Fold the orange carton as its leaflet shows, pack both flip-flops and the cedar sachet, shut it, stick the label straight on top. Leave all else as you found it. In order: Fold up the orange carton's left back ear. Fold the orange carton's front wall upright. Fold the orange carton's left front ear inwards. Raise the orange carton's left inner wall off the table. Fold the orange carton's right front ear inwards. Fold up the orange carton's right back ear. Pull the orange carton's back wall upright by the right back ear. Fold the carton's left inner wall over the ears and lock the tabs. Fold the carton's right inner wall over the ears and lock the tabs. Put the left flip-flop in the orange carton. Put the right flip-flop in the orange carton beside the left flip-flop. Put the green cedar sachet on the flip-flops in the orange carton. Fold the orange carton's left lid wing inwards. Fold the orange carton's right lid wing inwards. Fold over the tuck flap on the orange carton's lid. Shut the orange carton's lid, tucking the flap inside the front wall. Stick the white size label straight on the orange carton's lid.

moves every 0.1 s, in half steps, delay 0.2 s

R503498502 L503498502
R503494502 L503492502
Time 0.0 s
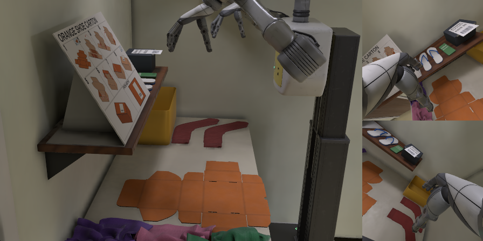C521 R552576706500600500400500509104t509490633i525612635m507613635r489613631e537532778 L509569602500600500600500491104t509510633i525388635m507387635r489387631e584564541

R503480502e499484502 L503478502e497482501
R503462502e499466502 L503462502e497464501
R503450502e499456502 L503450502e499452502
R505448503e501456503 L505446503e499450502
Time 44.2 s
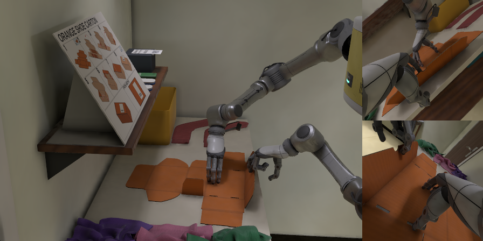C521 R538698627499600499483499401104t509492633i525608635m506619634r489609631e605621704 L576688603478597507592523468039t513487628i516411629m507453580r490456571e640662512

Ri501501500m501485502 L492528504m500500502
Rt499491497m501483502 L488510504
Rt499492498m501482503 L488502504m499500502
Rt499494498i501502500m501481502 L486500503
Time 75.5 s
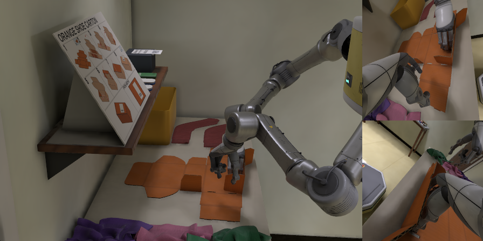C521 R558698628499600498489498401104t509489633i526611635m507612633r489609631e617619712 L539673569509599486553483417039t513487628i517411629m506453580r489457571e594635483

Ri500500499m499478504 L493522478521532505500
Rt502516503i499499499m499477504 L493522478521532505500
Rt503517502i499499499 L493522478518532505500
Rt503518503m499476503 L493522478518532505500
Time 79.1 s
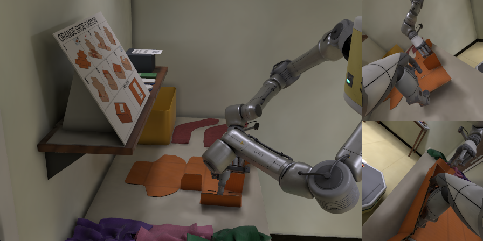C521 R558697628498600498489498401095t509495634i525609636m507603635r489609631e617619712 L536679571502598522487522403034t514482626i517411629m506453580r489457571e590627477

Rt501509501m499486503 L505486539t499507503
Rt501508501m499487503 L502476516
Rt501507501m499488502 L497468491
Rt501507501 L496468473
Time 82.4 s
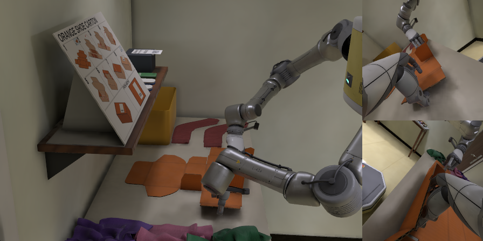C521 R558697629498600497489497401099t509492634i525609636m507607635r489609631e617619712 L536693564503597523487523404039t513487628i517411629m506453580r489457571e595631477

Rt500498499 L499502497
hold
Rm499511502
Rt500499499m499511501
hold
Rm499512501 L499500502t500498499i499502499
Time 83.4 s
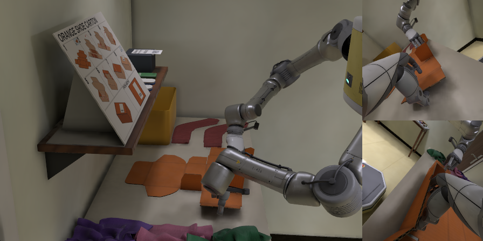C521 R558697629498600498489498401100t509493634i525609636m507608635r489609631e617619712 L536693565503597523487523404034t514484625i516415626m506453580r489457571e594631478

Rt500500499 L502484533t499503503i500505499
Rm499512501 L503486531500502500500i500505500
Rt500501500m499512501 L499490519i500505500
L495498504i501505500
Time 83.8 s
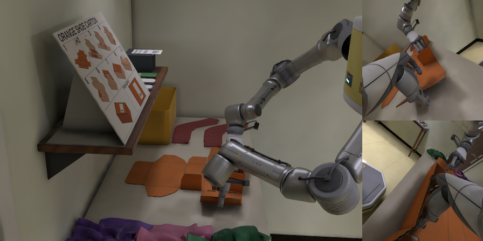C521 R558697629498600498489498401100t509492633i525609636m507608635r489609631e617619712 L537689572503597523487523404032t514485624i517421623m506453580r489457571e592631480

Li500505500
Rt500502501 L496502495i500505500
Li500505500
Rm498512501 L498502496i501505500
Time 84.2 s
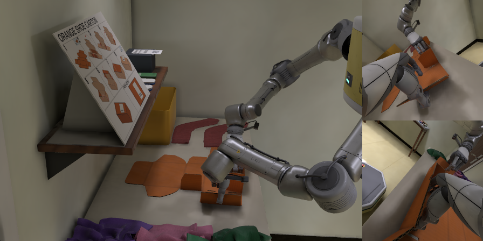C521 R558697629498600498489498401100t509492633i525609636m507608635r489609631e617619712 L537688573503597523486523404031t513486626i517427624m506453580r489457571e592630480

L497502498i501505500
L497502498i501505500
Li500505500
Rt500502500 L498502499i500505500
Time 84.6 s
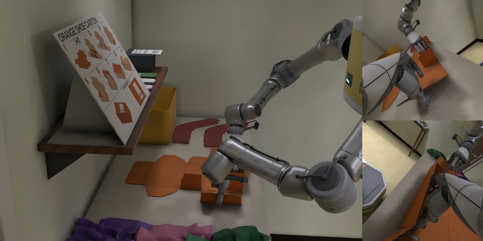C521 R558697629498600498489498401100t509493634i525609636m507609635r489609631e617619712 L536689572503597523486523404028t513486626i518431624m506453580r489457571e592630480

L496502495i500505500
L494502494i500506500
Rt500503501 L494502494i501506499
Li501506499
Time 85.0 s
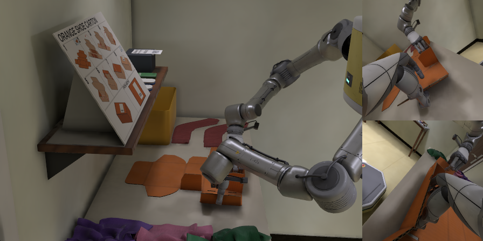C521 R558697629498600498489498401100t509493633i525609636m507609635r489609631e617619712 L536689572503597523486523404025t513486626i519437624m506453580r489457571e591630480

Lt501495498i501502499
Lt501488497i501506497m500500498r500500498
Lt501481495i502511493m500500496r500500497
Lt502479495i503515490r500500497
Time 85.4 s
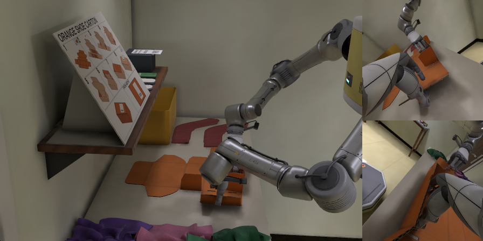C521 R558697629498600498489498401099t509493634i525609636m507609635r489609631e617619712 L535689571503597523486523404022t513485626i520443624m506453580r489457571e591630480

Lt500485496i502510493m500500497r500500497
Rm498511502 Lt501482494i502512495m500500497r500500497
Rt500503501 Lt501483494m500500497r500500497
Lt501483495m500500497r500499497
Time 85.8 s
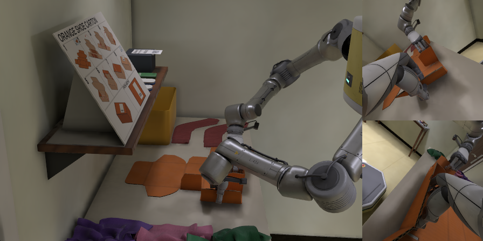C521 R558697629498600498489498401099t509493634i525609636m507609635r489609631e617619712 L535689571503597523486523404000t517469622i522453617m507453575r489457567e591630480

Lt501482494i502511493m500500497r500499497
L500494500t501482494m500500497r500499497
Rt501503500 L499488502497500501500t501482493m500500497r500499497
Rm498512501 L501480503t501482493m500499498
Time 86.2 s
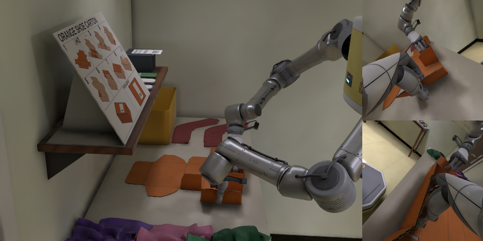C521 R558697629498600498489497401099t509493634i525609636m507608635r489609631e617619712 L535689571503597523486523404000t516469623i522455619m507453572r489456564e591630480

L501476506496500499500t501482493m500499498r500499499
L500468510494500501500t501482493r500498499
L502462516492500502500t501483493i502511491
Rt501504501 L502454526492500502500t501483493
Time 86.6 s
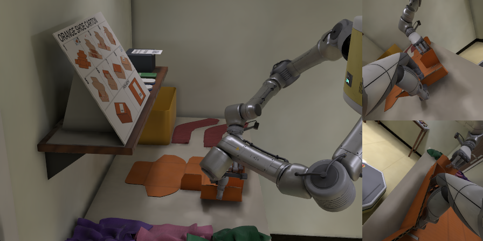C521 R558697629498600498489498401100t509493633i525609636m507609635r489609631e617619712 L536685572503598522486522403000t516469623i522454619m507452569r489455561e590629480

L504450534490500500500t501483493
L504450544489500502500t501483493
Rm498511500 L506452552489500502500t501483494
L507458558489500502500t501484494i503512491
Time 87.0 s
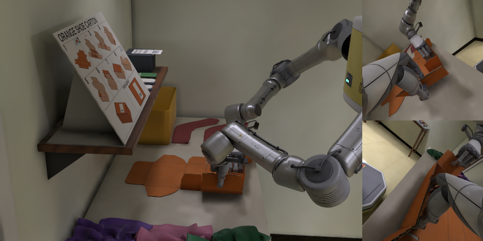C521 R558697629498600498489498401099t509493633i525609636m507609635r489609631e617619712 L536677577502599516486516402000t516469622i522454619m507452568r489453560e586626481

L507466558489500502500t501484494
L506470555490500500500t501483494i503513490
L507476551492500502500t501483493
Rt501504502m498511502 L505482532t501482493i503513489
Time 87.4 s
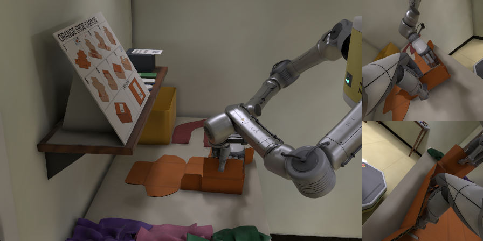C521 R558697629499600498489498401099t509494633i525609636m507609635r489609631e617619712 L538670588501600508485508401000t517468623i521454620m507452568r489453560e580624488

Rt501505502 L502484511t501482492
Rm498510502 Lt501482492
Lt501482492
Lt501482493
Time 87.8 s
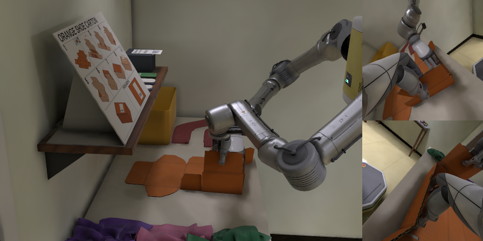C521 R558697629499600498489498401099t509494634i525609636m507609635r489609631e617619712 L539668595500600503485503401000t517468623i521454620m507452568r489453560e577623494

L498496499t501491497i502507495
L499496497t500500499i500501500
Rt501504500 L499492494t500501500i500499500
L498490492i500499500
R507532500t500503500 L498486492t500500499i500499500
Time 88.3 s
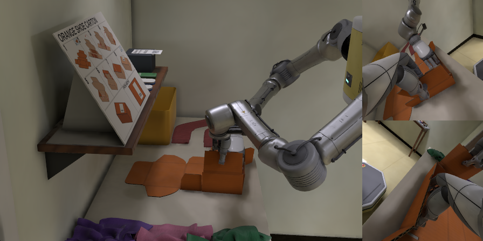C521 R558697629498600498489498401099t509494634i525609636m507609635r489609631e617619712 L539668595500600504485504401000t516469623i521454620m507451568r489453560e577623494

R507522500 L499474494
R507510500 L499460497t499504499i499495501m500500501r500500501
R506496502 L503450499t499507499i498484502m500500502r500502505
R506474509t500500501m499508500 L517454511t498511499i497480502m500501508
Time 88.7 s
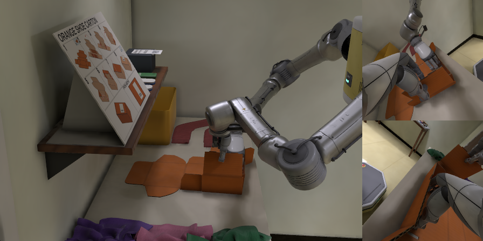C521 R558697629499600498489498401099t509495634i525609636m506610636r489609631e617619713 L539664594500600504485504401003t516471623i521452621m507452568r489453560e576621493

R504448522507502497500t500498500i500499500m500501500 L543466529498500499500i497480502m500501505r500501506
R503428538t500497499m501493499 L565478546496500499500t499503500m500503505r500501506
R503418553503504499500m502491499 L574488555494500501500t500498500m500502504r500501505
R504418555m501493499 L559496545m500500506r500502504
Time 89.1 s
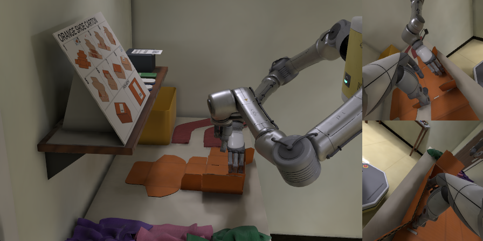C521 R558692632501600501488501401102t510495635i525609636m505619636r489609631e618615715 L542655597500600503486504401022t515481622i518432623m507453574r489455565e574619494

R502426550500504500500 L531500521t501497501r500501502
R502446533 Lt500497501
R501474513m500499500 Lt501497500
Lt501497500
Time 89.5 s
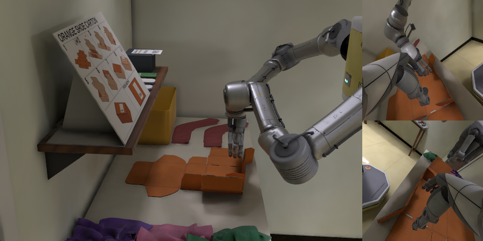C521 R559676643500600502486502401099t509494633i525608635m506610635r489609631e621601724 L553654606500600501486501401023t515479622i517426624m507454580r489457571e574621500

Lt501497500
R503500499 Lt501497500
hold
Lt500498500
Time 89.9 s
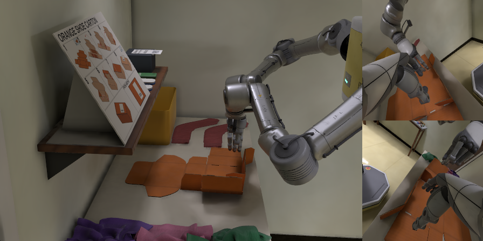C521 R559672645501600502485502401099t509494633i525608635m506609635r489609631e622597726 L553654605500600501486501401019t515475622i517426624m507453580r489457571e574621499

R504500498 L504498498
hold
L504498498
hold
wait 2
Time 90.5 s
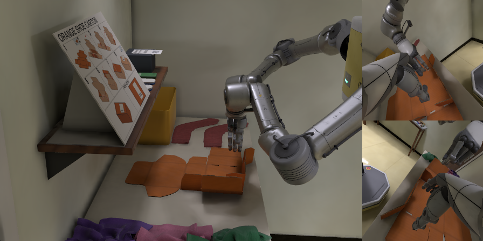C521 R559673645501600502485502401099t509494633i525608635m506609635r489609631e622597726 L553654606500600501485501401017t516472622i517426624m507453580r489457571e574621499

Lt499503503i500496504m500500505r500500501
Lt497513509i499483510m499498520r500502514
Lt495527511i504471511m498477544r498489542
Lt494531508i505472507m499442548r497458557
Lt496525502i506480501m501444532r498432543
Li505491499m502462510r500442517
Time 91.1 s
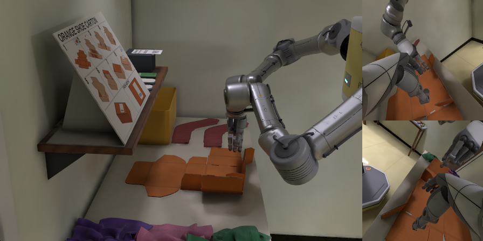C521 R559673645501600502485502401099t509494633i525608635m506609635r489609631e622597726 L553654606500600501485501401040t513485632i517408634m506450604r489459589e574621499

Li503496499m501482500r502469500
Lr502489498
Lt500501500
Ri500501500m500497500
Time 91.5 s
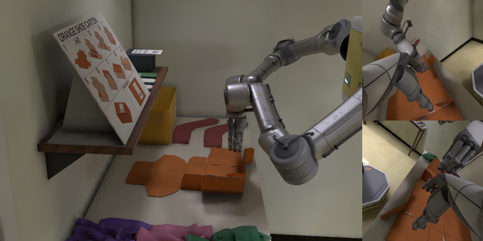C521 R559673645501600502485502401099t509494633i525608635m506609635r489609631e622597726 L553654606500600501485501401103t509509633i524388635m507393636r488390632e574621499

Rt500499500i497502500m499476496r499487500
Rt499498500i494503499m499454480r499460491
Rt500497500i493502499m500447456r500438462
Ri495501499m501464452r501450445
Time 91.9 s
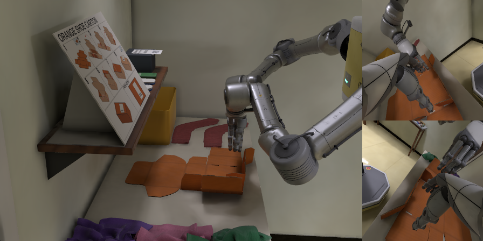C521 R559673645501600502485502401093t509493633i523611635m505593633r488601631e622597726 L553654606500600501485501401104t509510633i525388635m506388635r489387631e574621499

Rt500499500m502485467
Rm501497486r501496479
Rr501499493
Rt500501500i499501500r500501495 L501500498t500498500i500501500m500501500r500501500
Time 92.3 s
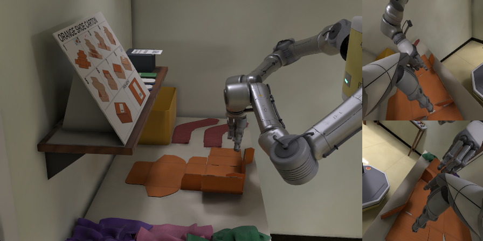C521 R559673645501600502485502401072t509490633i517609635m507547583r489542577e622597726 L553654606500600501485501401104t509510633i525388635m506388635r489387631e574621499

R506496502499510502500t501504501i500498500 L501524506t501496500i500504500m500504500r500504500
R513494509496522502500t501507500i500494500r500501498 L502560518t500494502i500503501m500503500
R519492515495532504500t502509500i500491500 L503586528499500502500t500499500i500501500
R520492516494536506500t502510500i500490500 L505596532i500501500m500501500
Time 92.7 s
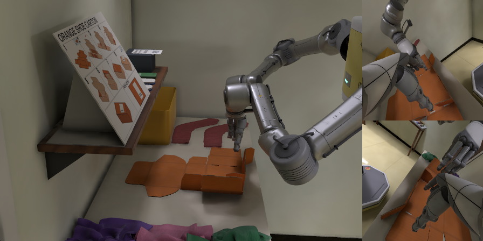C521 R560672646500600501481501402068t509493634i516607635m507547580r489543571e626597727 L553657607500600501485501401101t509507633i524391635m506390635r489389631e575623501

R520492513494538506500t502510500i500490498 L505602525499500502500
R520492513492538504500t502510496i500490494 L508606513
R518492512492538504500t503511493i500490491 L509602504
R519492511494538506500t503510490i500490490 L510594500
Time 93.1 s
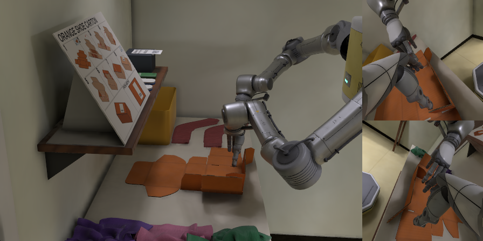C521 R563671649497600498459497409051t511504634i517596635m507547580r489543571e635597730 L553675612500600500485500401099t509507633i524392635m506391635r489390631e579629506

R519494511494538506500t502509492i499496495 L507572500
R519494511494538506500t501503496i500496497 L504550498
R518494512496538507500t500501498 L503534499
R517492511496538507500t500500499 L503530499
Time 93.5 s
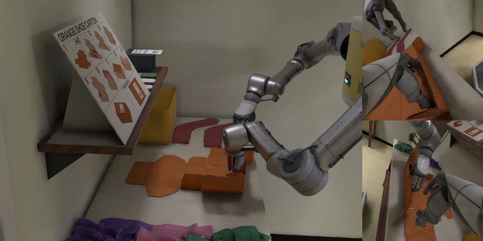C521 R567669652493599493434490426030t514519623i516583624m507547580r489543571e654605729 L555695613500600500485500401099t509507633i524392635m506391635r489390631e585636510

R518496510494538506500t500502500 L503528495
R519500508494538506500t499499503i500499500 L502528494t500498501m500497502
R529512503497538505500t500503501i501495499m500500498r500500499 Lm500496502
R544526499501540503500t500501499i500499500m500499500r500501500 Li501499500m500495503
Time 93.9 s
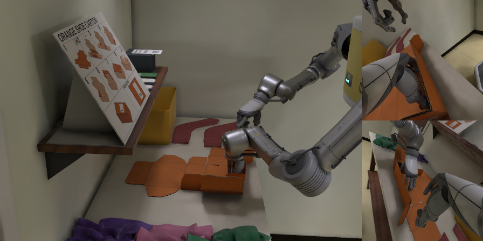C521 R570668654486599491416484447029t514519622i517581623m507547580r489543571e671617721 L555697614499600502485502401099t509508633i524392635m506394634r489390631e586637511

R555534496501540503500t500502499i500498500 Lt501496501m500494503
R561536493501540503500t500501499i499503501m500500501r500500501 Lm500493503
R561538493501538503500 Lt501496501i500499500m499492503
R559540492501538503500i500502500 Lt501496501
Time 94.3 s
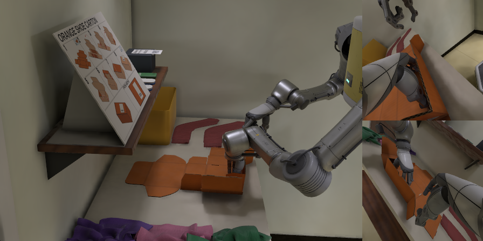C521 R578672655482598494406481470026t515520623i517579623m507547580r489544571e687628707 L555697614499600502486502401099t509508633i525392635m507395634r489390631e586637511

R545546494502532501500 Lt501495501m499492502
R527554496500522500500 Li500501500m499491502
R507564500500512500500 Lm499491502
R495568504 Lm499491501
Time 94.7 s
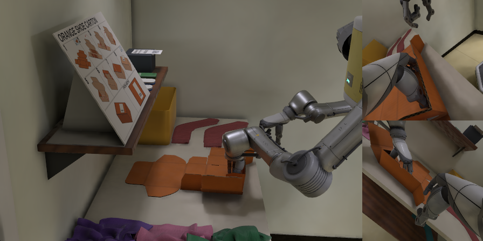C521 R590680653479598499402479495027t515521622i517581623m507547580r489543572e708637680 L555697614498600503485503401099t509507634i525391635m507394635r489390631e586637510

R483552508502500501500 Lm499490501
R468528512499500504500
R457508514498500506500
R454498515498500506500 Lm499489501
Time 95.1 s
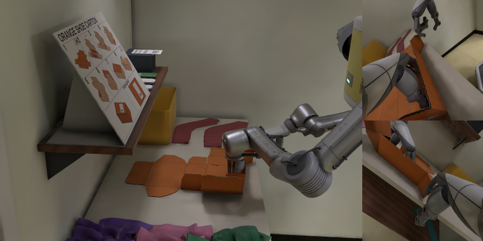C521 R589693654478598500402478500027t515521622i517581623m507547580r489543572e708641671 L555697614498600503485503401098t509507634i525392635m507393636r489390631e586637510

R456494516501500506500
R462496518
R463498516 Lm498488500
R462500513
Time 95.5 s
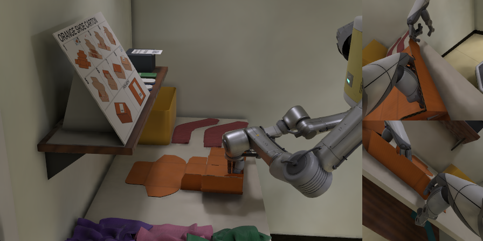C521 R580693657474597500403474501026t515521622i517580623m507547580r489543572e701645673 L555697614498600503485503401098t509507634i525392635m507393636r489390631e586637510

R455500506 L502530497
R445500496499500497500 Lm498487500
R441498480499500494500
R444498465500500490500i499501500
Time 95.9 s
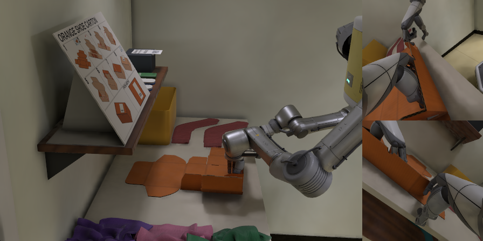C521 R573693659474597500403474501026t515521622i517580623m507547580r489543572e695647676 L555697614499600503485503401098t509506634i525392635m507393635r489390631e586637510

R457494456 Lm498487500
R474492456501500496500 Li499500500m498486499
R491488463
R499484473 Lm498487499
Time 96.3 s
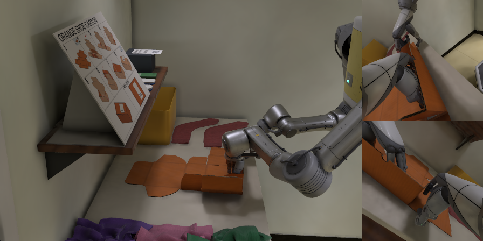C521 R562693653479598500402479501027t515521622i517581623m507547580r489543572e682652675 L555697614499600503485503401098t509506634i525392635m507393635r489390631e586637510

R503488485
Li501500500m499493501
Lm499496501
Lm499499502
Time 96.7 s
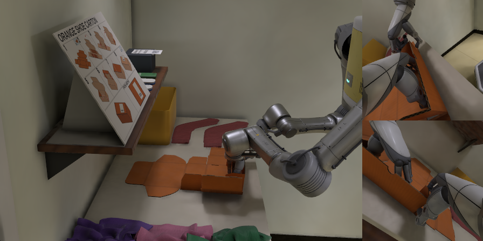C521 R561690647479598500402479501027t515521622i516581623m507547580r489543572e680654671 L555697614498600502486501401103t509507633i524392635m506385634r489390631e586637511

Lt501495502m500502502
Lm500504502
R498500499i500499500 Lm500502502
R496502499 Lt500494501i500502500m501505501
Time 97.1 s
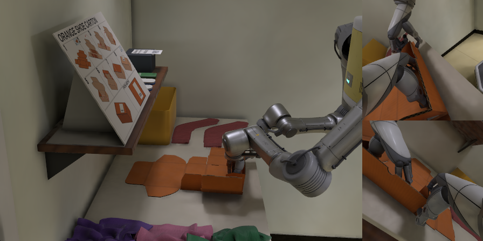C521 R561690647479598500402479501027t515521622i516581623m507547580r489543572e680654671 L555697614499600502486502401104t509507634i525392635m506383635r489390631e586637511

Lt500489502i500505501m501507501
Lt500482502i499509502m501510501
Lt500480503
Lt500482503i499508502
